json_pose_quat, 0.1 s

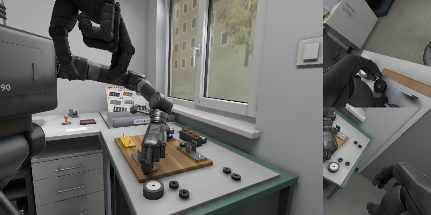R 417 -158 346, 0 0 -100, 82 58 0, 37, tips 15 21 124, 24 72 125, 6 73 125, -10 40 66, -22 39 59. L 421 135 55, 0 0 -100, -2 100 0, 40, tips 15 -19 124, 24 -74 125, 6 -74 125, -10 -40 66, -21 -39 59. Base. Camera 567 -385 335, -20 97 -15, 98 21 2
{"right": {"position": [0.417, -0.158, 0.346], "rotation": [0.000, 0.459, 0.889, 0.000], "gripper": 0.037, "thumb": [0.015, 0.021, 0.124], "index": [0.024, 0.072, 0.125], "middle": [0.006, 0.073, 0.125], "ring": [-0.010, 0.040, 0.066], "little": [-0.022, 0.039, 0.059]}, "left": {"position": [0.421, 0.135, 0.055], "rotation": [0.001, 0.011, -1.000, -0.002], "gripper": 0.040, "thumb": [0.015, -0.019, 0.124], "index": [0.024, -0.074, 0.125], "middle": [0.006, -0.074, 0.125], "ring": [-0.010, -0.040, 0.066], "little": [-0.021, -0.039, 0.059]}, "base": [0.000, 0.000, 0.000]}

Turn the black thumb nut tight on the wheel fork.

{"right": {"position": [0.416, -0.158, 0.347], "thumb": [0.014, 0.021, 0.124], "index": [0.024, 0.072, 0.126], "middle": [0.006, 0.072, 0.125], "little": [-0.021, 0.039, 0.059]}, "left": {"position": [0.420, 0.134, 0.056], "rotation": [0.002, 0.172, -0.985, -0.001], "gripper": 0.035, "thumb": [0.016, -0.025, 0.124], "index": [0.023, -0.071, 0.125], "middle": [0.007, -0.073, 0.125], "ring": [-0.010, -0.040, 0.065], "little": [-0.021, -0.040, 0.059]}}
